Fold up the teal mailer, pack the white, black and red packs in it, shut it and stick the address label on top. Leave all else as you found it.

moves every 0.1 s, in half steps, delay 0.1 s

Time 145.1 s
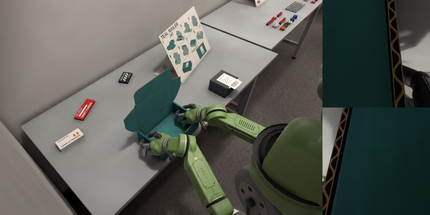C547 R520717440450562560427507432002t518491645i518509641m482509643r482491646e618682365 L478715395438562548436496423007t518505645i518482645m482485646r482505645e548683296

L503536499t501484491i500520490m500527487r500477486
L501540498t501485492i500519491m500525488r500478487
L501544498r500479488
Lt501486493i500517492m500524489r500480489
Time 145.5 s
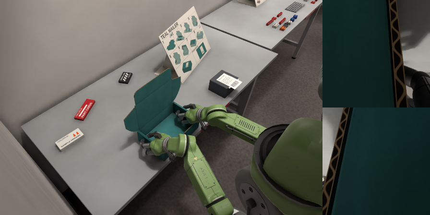C547 R520717439450562560427508432002t518491645i518509641m482509643r482491646e618682365 L478715395439563548436497423007t518505645i518483645m482485646r482505645e548683296

Lm500523489
hold
Li500515493m500523490r500481489
Lm500522490
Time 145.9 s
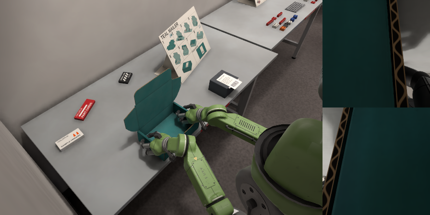C547 R520717439451562561427508432002t518491645i518509641m482509643r482491646e618682365 L478715395439563548436497423006t517506645i518484645m482485646r482505645e548683296

Lt501487494i500514494m500521491r500482490
L501544498t501490495i500510496m500518493r500485493
L501546498t501491496i500507497m500515494r500488494
Lt501492497i500505498m500513495r500489495
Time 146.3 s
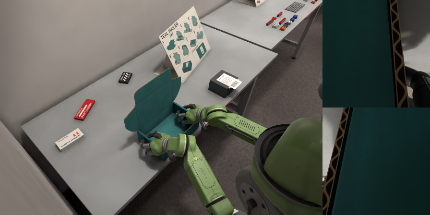C547 R520717439451562561427508432002t518491645i518509641m482509643r482491646e618682365 L478715395439563548436497423005t517506645i518485644m482486646r482505645e548683296

L501548498t501493497i500503499m500512496r500490496
Lt501493497i500502499m500511496r500491496
Lt501493497i500501499m500510496
Lt501493497m500509497r500491496
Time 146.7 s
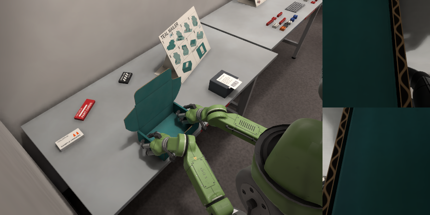C547 R520717439451562561427508432002t518491645i518509641m482509643r482491646e618682365 L478716395440564548436497423006t517507646i518485644m482486645r482507645e548683296

hold
L499542497t501493497i500500501
hold
Lm500508497r500491497
hold
Rt500527483i500473484m500465477r500539472 Lt501494498i500500499m500507498r500492497
R503512502503496507500t500513494i500487494m500482492r500520490 L499528497502500504500t500497499m500503499r500496499
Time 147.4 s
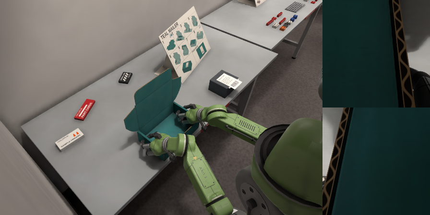C547 R520717439451562561427508432002t518491645i518509641m482509643r482491646e618682365 L478716395440564547436497423007t518507646i518485644m482486645r482507646e548683297

R503504502502498504500t500499500i500499500m500499500r500501500 L499510494501500503500t500500499i500499500m500499500r500500499
R502502501i500501500m500501500r500499500 L498502496501500503500t500501500r500501500
Rt500499500i500501500m500501500r500499500 L499500497t500502500i500498501m500499500r500502500
R504502500t500499500i500501500m500501500r500499500 Lt500503500i500497500m500499500r500503500
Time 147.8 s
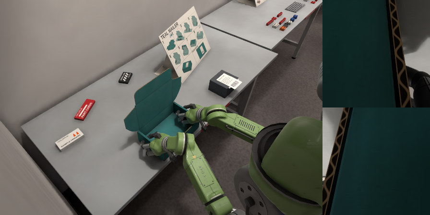C547 R520717439451563561426508433007t518489646i518511642m482511644r482488647e619682365 L478716395441567545436496423009t518508646i518484644m482484646r482508646e548683297

Rt500497499i500503500m500503500r500497499 Lt500504500i500496500m500497500r500504500
R504500500t500487500i500514503m500513502r500486500 L499498497t500513500i500489501m500489500r500513500
R504494500501498503500t500482501i500524504m500520502r500481500 L499492497t501517500i500483502m500482500r500518501
R508476495501498510500t500480501i500525503m500522502r500480500 L506476494510500504500t501520501i500480502m500481501r500521501
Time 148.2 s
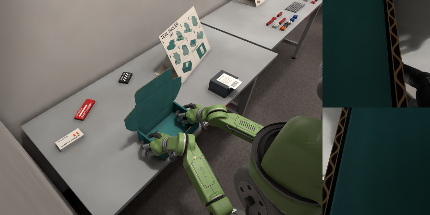C547 R520716440450562561427507432031t518477646i518524645m482522645r482477647e619681365 L478715394440565546436496423032t518521646i518473646m482474646r482519646e548683296

R511454490500496519500t500482501i500522502m500521501r500481500 L514456490517498506500t501519501i500479501m500481501r500520501
R514440485499494523500t500482500i500520501m500520501r500482500 L519442486522498507500t500518500i500480500m500482500r500520500
R514436485500494526500t500484500i500516500m500517500r500483500 L520438484522498507500t500517500i500481500m500483500r500519500
R510434488497494512500t500490500i500509500m500509500r500489500 L516436486509500501500i500489500m500489500
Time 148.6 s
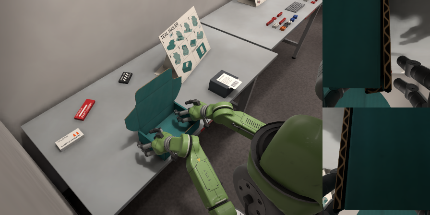C547 R522706438441555559428498430075t518456647i518547647m482544647r482457647e626680361 L480706393437557553437503422075t519542647i518451647m482454647r482541647e551682289

R508430491492492490500i500502500 L512430489490502494500i500496500m500496500
R512436496489482465500i500498500m500501500 L506436487466514486500i500501500m500501500
R521450501488468445500i500498500 L502452478446532480500i500503500m500502500
R531468503487454435500 L499468468436548478500i500504500
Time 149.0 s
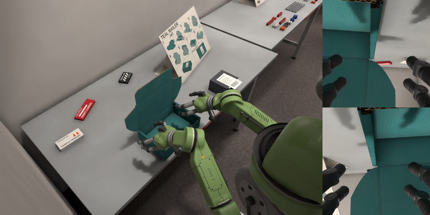C547 R525693436443565550435502424086t518449647i518552647m482550647r482450647e619677365 L483693389444567549432497426090t519550647i518445647m482448647r482550647e548679296

R539478506486444432500 L498478461436556478500i500504500
R543484506486440432500 L499484457437560477500
R545486507485440434500 L499484457437560477500
R545486507485440434500 L498484458437560477500
